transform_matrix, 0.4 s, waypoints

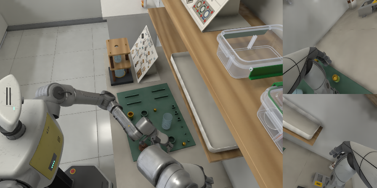R 658 -172 529, 0 0 -100, 100 0 0, 104, tips 9 -10 133, 25 112 135, 7 113 135, -11 113 131. L 637 143 59, 0 0 -100, -97 26 0, 81, tips 11 -2 134, 26 -99 136, 7 -100 135, -11 -44 71. Base. Camera 510 -342 1200, 1 62 -78, 100 -1 0
right matrix: 0.000 1.000 -0.002 0.658 1.000 0.000 0.000 -0.172 0.000 -0.002 -1.000 0.529; gripper: 0.104; thumb: 0.009 -0.010 0.133; index: 0.025 0.112 0.135; middle: 0.007 0.113 0.135; ring: -0.011 0.113 0.131
left matrix: -0.256 -0.967 -0.002 0.637 -0.967 0.256 0.005 0.143 -0.004 0.003 -1.000 0.059; gripper: 0.081; thumb: 0.011 -0.002 0.134; index: 0.026 -0.099 0.136; middle: 0.007 -0.100 0.135; ring: -0.011 -0.044 0.071
base: 0.000 0.000 0.000

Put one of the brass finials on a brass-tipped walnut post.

right matrix: 0.000 1.000 -0.003 0.657 1.000 0.000 -0.001 -0.171 -0.001 -0.003 -1.000 0.529
left matrix: -0.255 -0.967 0.000 0.638 -0.967 0.255 0.002 0.146 -0.002 0.000 -1.000 0.059; thumb: 0.010 -0.002 0.134
